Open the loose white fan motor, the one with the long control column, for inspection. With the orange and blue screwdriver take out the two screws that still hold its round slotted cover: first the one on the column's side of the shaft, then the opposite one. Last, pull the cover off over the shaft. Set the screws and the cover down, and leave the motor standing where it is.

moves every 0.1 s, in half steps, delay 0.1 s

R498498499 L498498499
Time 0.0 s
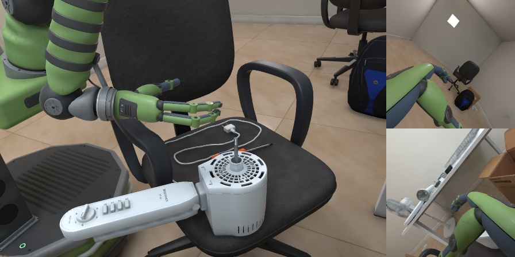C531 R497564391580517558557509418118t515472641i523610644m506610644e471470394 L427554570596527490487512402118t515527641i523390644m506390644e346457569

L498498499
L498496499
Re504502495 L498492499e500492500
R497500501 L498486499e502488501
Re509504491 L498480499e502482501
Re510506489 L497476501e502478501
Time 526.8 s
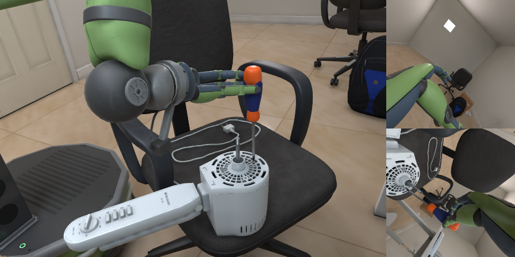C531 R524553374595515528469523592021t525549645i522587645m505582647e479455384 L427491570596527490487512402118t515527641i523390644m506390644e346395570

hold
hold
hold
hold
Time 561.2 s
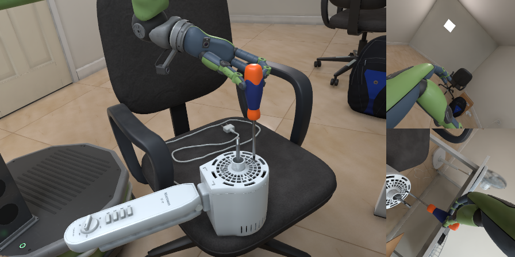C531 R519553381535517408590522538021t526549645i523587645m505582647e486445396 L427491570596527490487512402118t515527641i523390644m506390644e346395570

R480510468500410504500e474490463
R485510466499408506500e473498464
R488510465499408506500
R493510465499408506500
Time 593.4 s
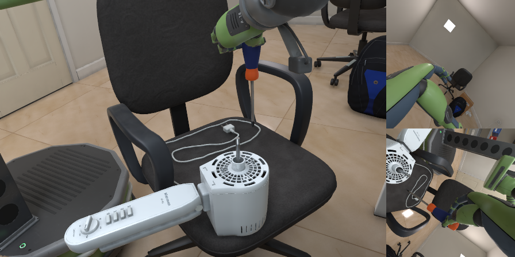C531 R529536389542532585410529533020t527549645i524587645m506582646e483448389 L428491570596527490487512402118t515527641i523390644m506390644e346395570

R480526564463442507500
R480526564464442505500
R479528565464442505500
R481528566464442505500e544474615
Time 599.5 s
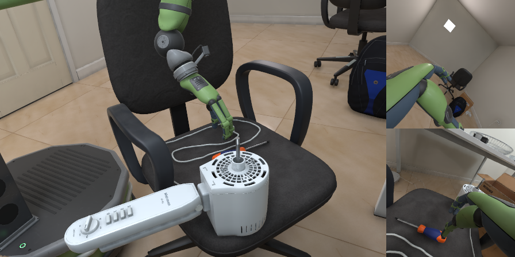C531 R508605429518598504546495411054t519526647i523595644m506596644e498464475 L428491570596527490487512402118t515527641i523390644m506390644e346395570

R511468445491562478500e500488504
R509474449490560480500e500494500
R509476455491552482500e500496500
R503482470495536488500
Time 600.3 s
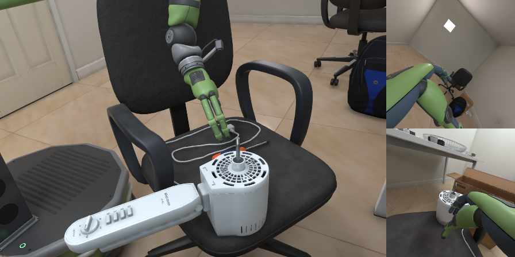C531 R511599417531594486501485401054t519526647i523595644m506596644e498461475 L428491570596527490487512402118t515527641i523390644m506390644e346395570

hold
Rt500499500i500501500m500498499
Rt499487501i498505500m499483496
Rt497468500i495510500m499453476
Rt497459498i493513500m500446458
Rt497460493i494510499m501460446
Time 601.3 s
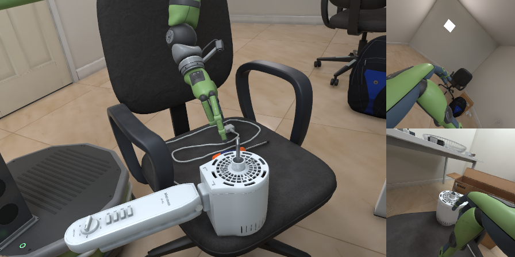C531 R511599417531594486501485401081t515476642i515610644m506534584e498461475 L428491570596527490487512402118t515527641i523390644m506390644e346395570

R498494495500512496500t500507501i501493500
R501486485498532490500t500512503i500488500
R503476475497552483500t500513504i500488500
R504468469497568479500t500513501i500488500
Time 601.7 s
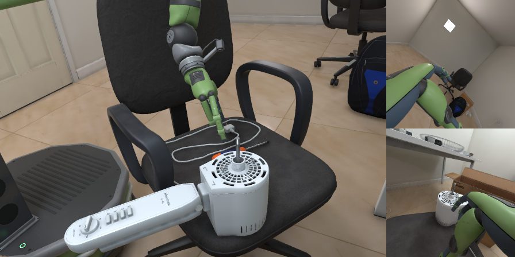C531 R511598416532593484495485401074t515480643i515604644m506534581e498460475 L428491570596527490487512402118t515527641i523390644m506390644e346395570

R502462468498576477500i500487500e513464446
R502460470500582478500i500488500
R502458474502584479500t500504500i500488500
R502458479503584479500t500504500i500488500
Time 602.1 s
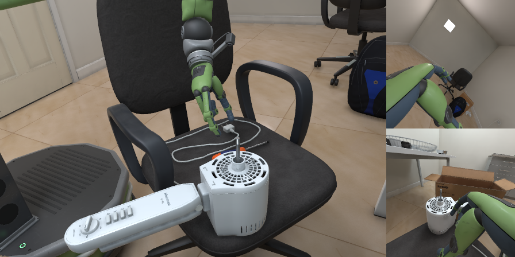C531 R512593410534589470456487411053t515493644i515588644m506534581e500455468 L428492570596527490487512402118t515527641i523390644m506390644e346395570

R501460480507584481500i500488500
R500460482509582482500t500507499i500488500
R499460484511582483500t500507501i500488500
R500462487511582483500t500510501i500488500
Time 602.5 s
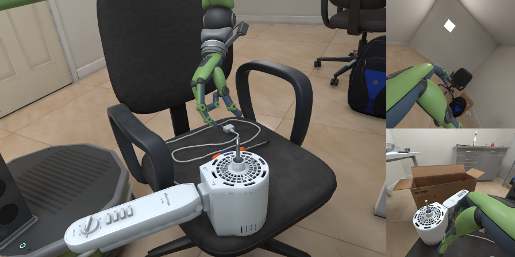C531 R512586406527586457420495440041t515497644i515573644m506534581e502448454 L428491570596527490487512402118t515527641i523390644m506390644e345395570

R500464487513582482500t500512501i500488500
R500466487513584482500t499512501i500495500
R500468487515584483500t499512501i500495500
R499472488517582484500t499512500
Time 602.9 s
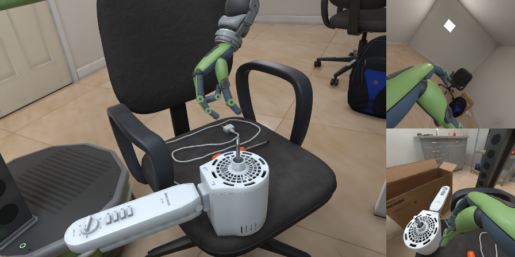C531 R512581404515587453402507481022t516509646i515559644m506535581e501442439 L428491570596527490487512402118t515527641i523390644m506390644e345395570

R499474488517582484500t499512500
R497476488519582485500t499500500
R498476486519582485500t498502500i500496498m500499498
R496478485519582485500t499503500i500499500m500499500
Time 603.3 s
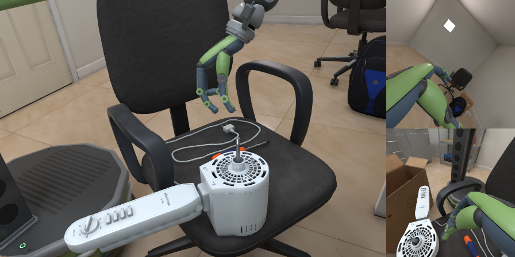C531 R511577403502590457405515527010t516520647i515557644m506535581e498438425 L428491570596527490487512402118t515527641i523390644m506390644e345395570

R499480484520582487500t499505500i500501500
R497482483519582489500t499505500i500502501
R496484485520578492500t499500500i499500500
R496486485519574494500t499503500i500496499m500499498
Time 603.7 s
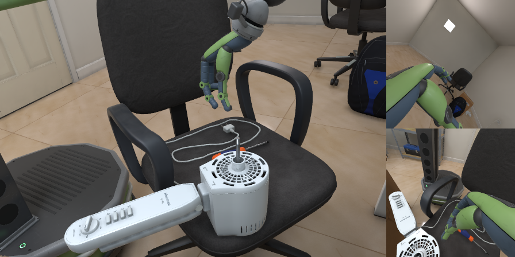C531 R510574401492594467428517567009t516521647i515557644m506535581e492436410 L428491570596527490487512402118t515527641i523390644m506390644e345395570

R497488488516558494500m501499496
R497492492511536496500
Rt499501499i500502501m500499502
Rt499501499i500501500
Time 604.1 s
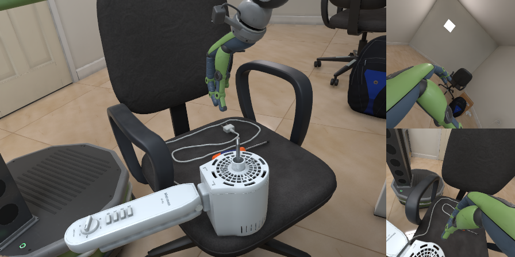C531 R510573400485597480456512589006t517523647i515553643m507535579e487435399 L428491570596527490487512402118t515527641i523390644m506390644e345395570

Rt499502499i500503501
Rm500499502
hold
hold
hold
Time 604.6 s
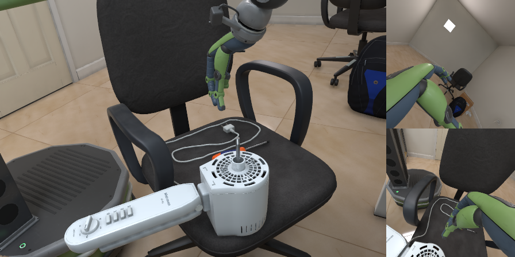C531 R510573400485597481458511590003t517527646i516557644m506534582e486435398 L428491570596527490487512402118t515527641i523390644m506390644e345395570

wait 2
R495496496504520500500m500500501
R495494491511540501500
R494494484517558502500
R495494482521566502500
R494494479522572504500
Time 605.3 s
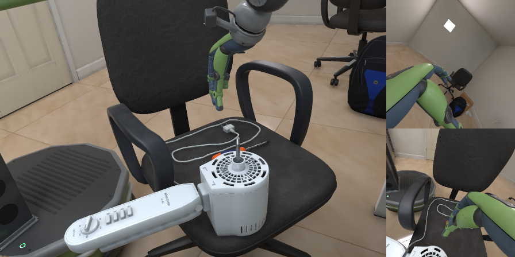C531 R509572399482598488473507596003t517527646i516557644m506534582e483436394 L428491570596527490487512402118t515527641i523390644m506390644e345395570

R494496479524574505500
R493496479525574508500
R493498479527572509500
R492500476529572510500t499498499
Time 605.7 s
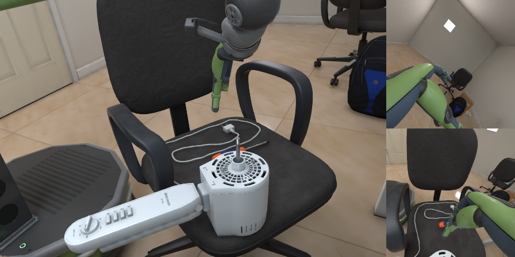C531 R508572397478597508512495599003t517527646i516557644m506534582e476439383 L428491570596527490487512402118t515527641i523390644m506390644e345395570

R491502473531572510500
R489506472531570513500
R489506472533570514500
R487508471533568514500e449544455
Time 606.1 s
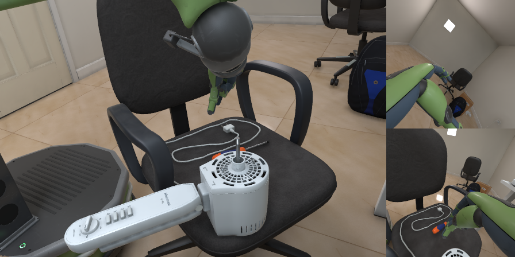C531 R507572395479593532550482585003t517528646i516557644m506534582e467444373 L428491570596527490487512402118t515527641i523390644m506390644e345395570

R486510469535568515500e462542468
R487512467535568515500e483540485
R487514467535568515500e495542493
R485518466535568515500e503540499
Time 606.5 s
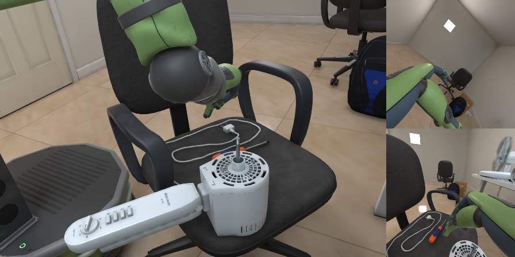C531 R506573391488583555579474556003t517528646i516557644m506534582e460451367 L427491569596527490487512402118t515527641i523390644m506390644e346395570

R485518466538568514500e496544498
R484520463538566514500e493548496
R484522463539566512500e487552494
R486526464539566512500e486556493
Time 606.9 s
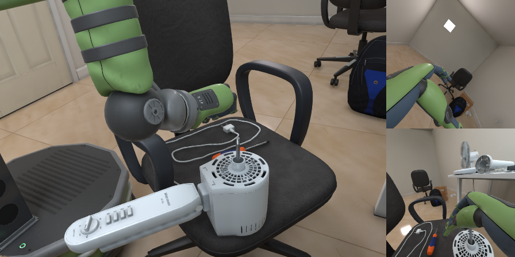C531 R505575388503571570594474523003t517528646i516557644m506534582e460458366 L427491570596527490487512402118t515527641i523390644m506390644e346395570

R485530466539566512500e487556496
R487534467539566510500e492558503
R487536467539566508500e493560505
R490538471537566507500e493562505
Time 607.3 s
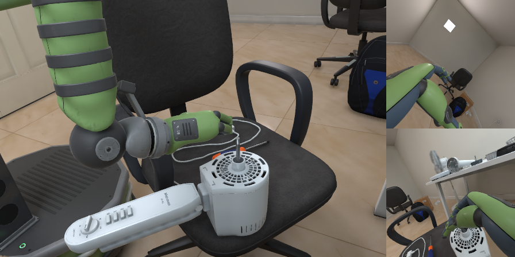C531 R504579382528554579596482478003t517528646i516557644m506534582e458466366 L427491570596527490487512402118t515527641i523390644m506390644e346395570

R491542473535562506500e490558506
R496550476529552505500e483562503
R502560479522540504500
R506560483513526502500
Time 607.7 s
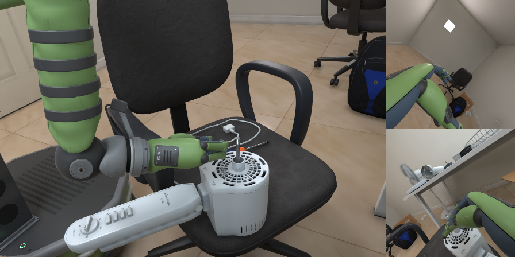C531 R504585377553540575583493445003t517528646i516557644m506534582e456476367 L427491570596527490487512402118t515527641i523390644m506390644e346395570

R508552488
R507534495
hold
hold
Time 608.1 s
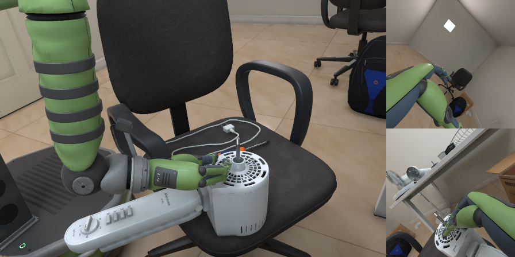C531 R506594375561537571577497436003t517528646i516557644m506534582e453485367 L427491569596527490487512402118t515527641i523390644m506390644e346395570

hold
hold
Rt499497498
R498498499
R498502499500498500500
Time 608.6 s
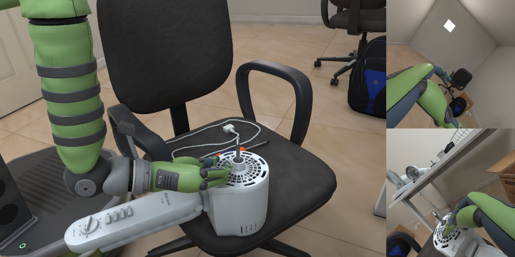C531 R506595375561537570576497435001t517529646i516557644m506534582e453486368 L427491569596527490487512402118t515527641i523390644m506390644e346395570

R499508497500494500500
R501514498500490500500
R501518498500490500500t498494499
R501516498500490500500
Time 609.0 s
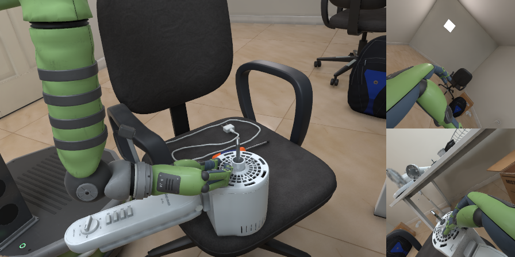C531 R507596374558537572578497438000t518531646i516557644m506534582e453488368 L427491569596527490487512402118t515527641i523390644m506390644e346395570

R498512499
R498506499500496500500
hold
hold
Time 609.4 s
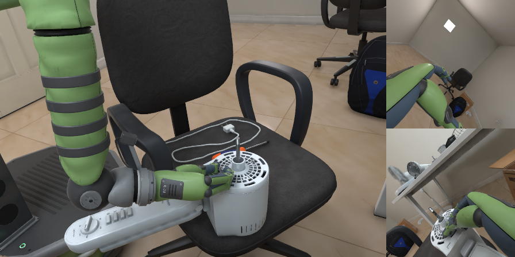C531 R506598374556537574581497441001t517529646i516557644m506534582e452491369 L427491569596527490487512402118t515527641i523390644m506390644e346395570

hold
R501500498t498503499i499497500
R504500497t498505498i499494500
hold
Rt499500499
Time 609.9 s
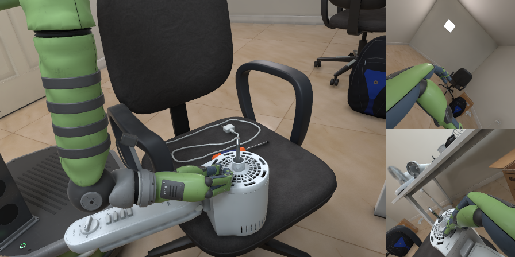C531 R507599374556537575581497441000t517534646i515554645m506534582e452491370 L427491569596527490487512402118t515527641i523390644m506390644e346395570

Rt499502499i501497498m500499498
Rm500500497
Rm500500496
Rt498502500m500500496
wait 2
R499500502t499503500m501499496
hold
R497502501
R497502501
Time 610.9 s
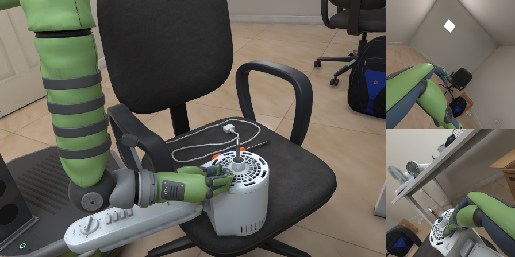C531 R507599374556537574581497441000t516533646i515553644m507534579e452492370 L427491569596527490487512402118t515527641i523390644m506390644e346395570

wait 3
R499502502t499508499i500494498
Rt499514499i501489496m500500496
Rt500519498i502484494
Rm500500496
Rm500500496
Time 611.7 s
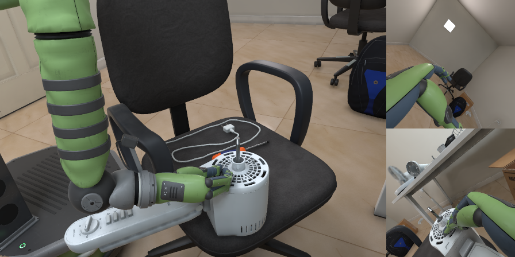C531 R507599374556537574581497441000t517535646i516552644m507534578e452492370 L427491569596527490487512402118t515527641i523390644m506390644e346395570

Ri501485493m500500496
Rm500500496
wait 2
R499498502
R499494502m500500496
R499492502
hold
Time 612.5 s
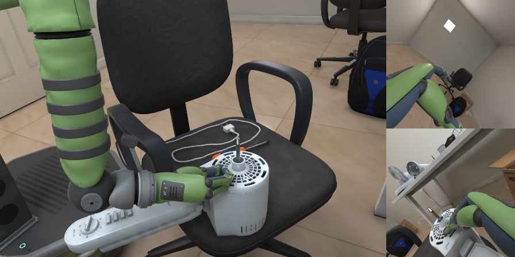C531 R507599374556537574581497441000t516535646i515552643m506534576e452492370 L427491569596527490487512402118t515527641i523390644m506390644e346395570

hold
hold
R499494502
R502492501
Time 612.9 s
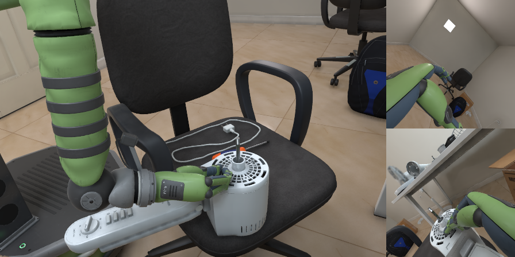C531 R507599374556537574581497441000t516535646i514552643m506534575e452491369 L428491569596527490487512402118t515527641i523390644m506390644e346395570

hold
Rt501517498i503488495m500500496
Rt500515498i503486495m500500496
hold
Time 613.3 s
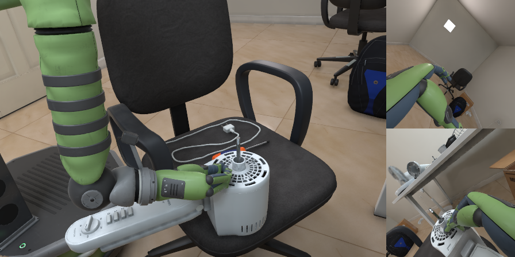C531 R507598374556537574581497441000t517539646i516549642m506535574e453491369 L427491570596527490487512402118t515527641i523390644m506390644e346395570

Rm501500496
Rt499515497i501485493
Rm500500496
R500496500t499515498i501486494m500500497
R499488502t499506500i501493497m500499501
R499480502t499493501i500503500m500498505
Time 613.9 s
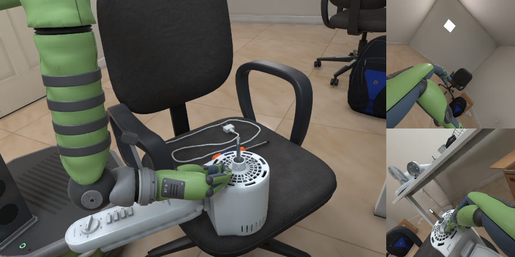C531 R507598374556537574581497441000t517539645i516549643m507535571e453490369 L427491570596527490487512402118t515527641i523390644m506390644e346395570

R497470501t498486500i499509501m500497506
R498466499m500498505
R498466499m500500503
R498472499m500500503
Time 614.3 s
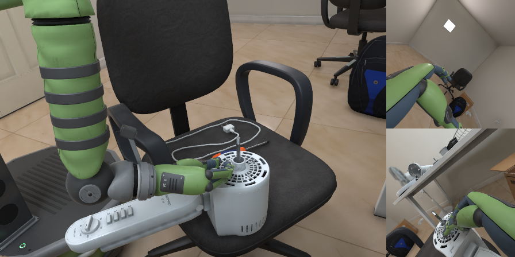C531 R507594374556537574581497441000t517529646i515556644m506531576e454487368 L427491569596527490487512402118t515527641i523390644m506390644e346395570

R497482501m500501503
hold
R500494500m500501503
hold
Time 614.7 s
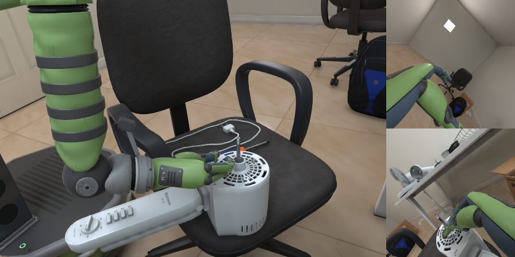C531 R507591374556537574581497441001t516528646i515558644m506531577e454483368 L427491569596527490487512402118t515527641i523390644m506390644e346395570

hold
Rm500501503
hold
hold
R499498502
hold
Rt499496499
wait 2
R492472503t498498499i500497500m500502504
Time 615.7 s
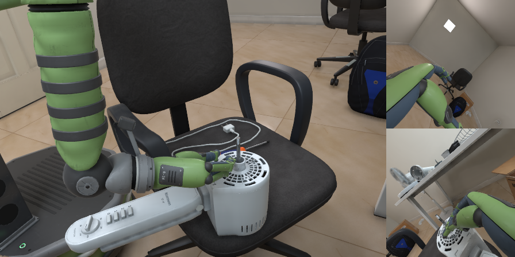C531 R507591374556537574581497441002t517528646i515559644m506531578e455483368 L427491569596527490487512402118t515527641i523390644m506390644e346395570

R485446504498496499500t498500499i500498499m500502502
R483430503489480499500t498498500i500498500m500502503
R487432505480460499500i500498500
R496450505473444500500
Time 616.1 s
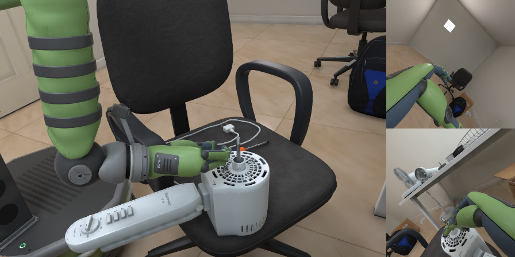C531 R505584375552539576583495445001t517529646i515558644m506532579e456477366 L427491569596527490487512402118t515527641i523390644m506390644e346395570

R502466505469436500500
R506476505467432499500
R508480506467430499500
R507482508467430499500
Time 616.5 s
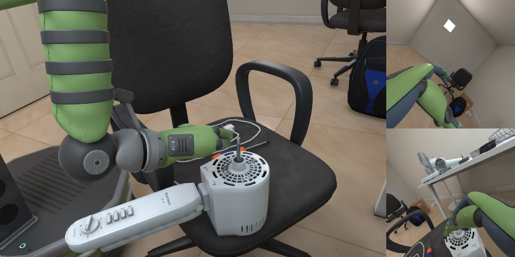C531 R504579376525552582597489478001t516528646i515557644m506532579e462470369 L427491569596527490487512402118t515527641i523390644m506390644e346395570

R507484508467430499500
R506484510464430500500
R508484511464430500500
R507484512464430500500
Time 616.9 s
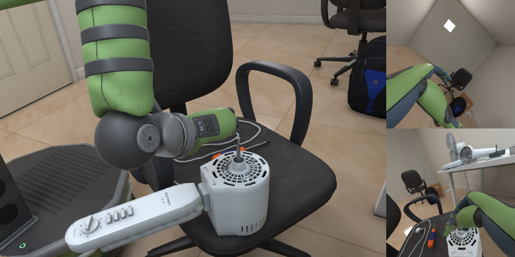C531 R504578377495567574598488518001t516528646i515557644m506532579e469466375 L428491569596527490487512402118t515527641i523390644m506390644e346395570

R506486514467430499500t499498499
R506484514468430498500
R506486516469430496500t499498499e554470567
R505486513470430492500
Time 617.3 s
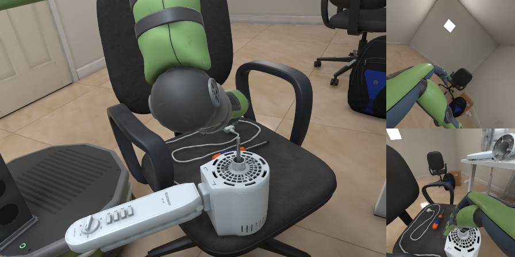C531 R503576378470579553583494555000t517530646i515557644m506533579e478462383 L428491570596527490487512402118t515527641i523390644m506390644e346395570

R505488513472428489500
R504490511477428482500
R504490511480428477500
R503494508486430473500
